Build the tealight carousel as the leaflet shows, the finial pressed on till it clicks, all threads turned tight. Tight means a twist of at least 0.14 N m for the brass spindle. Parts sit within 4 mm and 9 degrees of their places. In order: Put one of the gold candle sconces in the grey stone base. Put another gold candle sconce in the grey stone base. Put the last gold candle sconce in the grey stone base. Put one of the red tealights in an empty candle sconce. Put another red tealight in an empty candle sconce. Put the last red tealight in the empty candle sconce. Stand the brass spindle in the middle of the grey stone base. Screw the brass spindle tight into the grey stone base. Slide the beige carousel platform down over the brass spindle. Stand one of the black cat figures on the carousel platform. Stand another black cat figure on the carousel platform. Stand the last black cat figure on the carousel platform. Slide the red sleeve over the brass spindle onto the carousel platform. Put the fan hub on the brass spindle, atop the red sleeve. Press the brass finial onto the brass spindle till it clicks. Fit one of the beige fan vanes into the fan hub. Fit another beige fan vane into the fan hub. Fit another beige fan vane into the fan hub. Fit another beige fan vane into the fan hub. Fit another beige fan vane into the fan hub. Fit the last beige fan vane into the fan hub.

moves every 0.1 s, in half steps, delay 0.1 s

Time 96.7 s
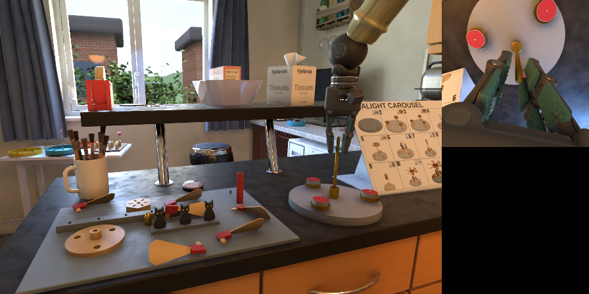C512 R574539425500600500404500526021e622390361

hold
R500498500500500500500
hold
hold
R501498497500514500500
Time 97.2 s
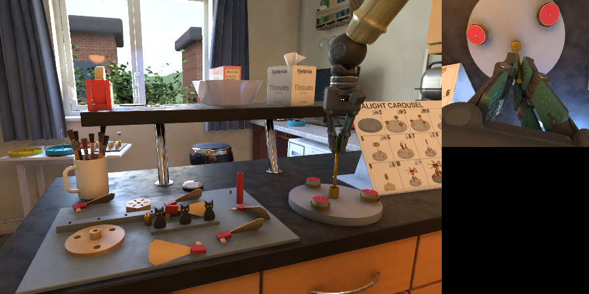C512 R574539425500600500402500521007e622391361

R504498499500540500500e463486487
R507498495500568500500
R510498492500594500500e421476475
R511498489500608500500e430480476
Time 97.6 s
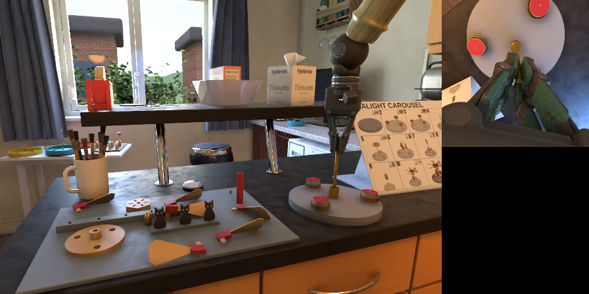C512 R575539424500600500417500556007e616388359

R510498487499606498500e464488486
R509498486498600501500e490494491
R507498484498600501500e500496494
R504498483498600501500e500496494
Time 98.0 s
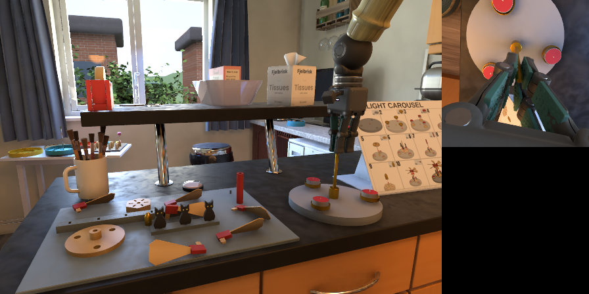C512 R576539423500600500482500598007e607385355

R502498482498600501500e498496494
R499498481498600501500e498496494
R497498482497598499500e499498496
R495498481496598501500e499498498
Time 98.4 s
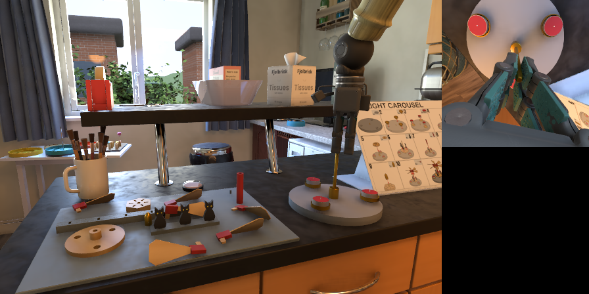C512 R576539421500600501554499584007e606384354

R493498481496600501500e499498498
R492498484496600501500e500500500
R490498485496600501500e503502501
R489498487496600501500e503502501
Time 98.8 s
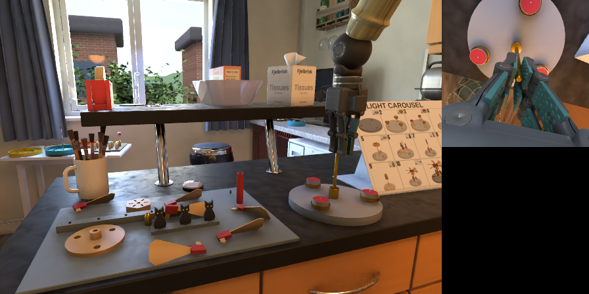C512 R574539419501600500597499524007e605384354

R487498490496600501500e501502504
R488498492496600501500e504502505
R487498494498600501500e505504507
R488498496499600503500e505504507
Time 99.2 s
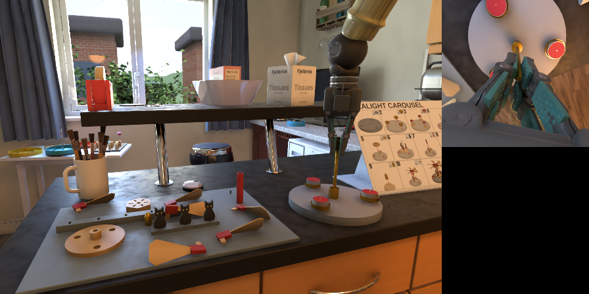C512 R572539419501600500587499450008e604384354

R489498500499600503500e505504507
R490498502497600503500e506506509
R493498503497600503500e506506509
R495498504499600503500e507506508
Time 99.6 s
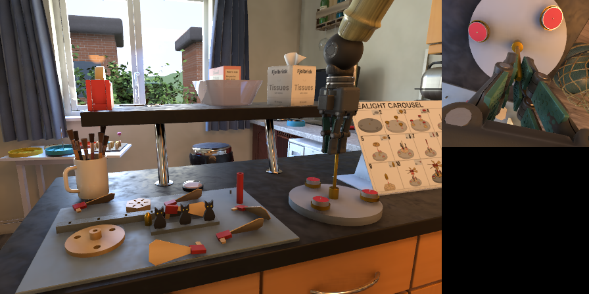C512 R570539421500600499529499404007e604385355

R495498504499602503500e507506508
R498498505499604503500e507504506
R500498504498594501500e507504506
R501498502498576501500e506504504
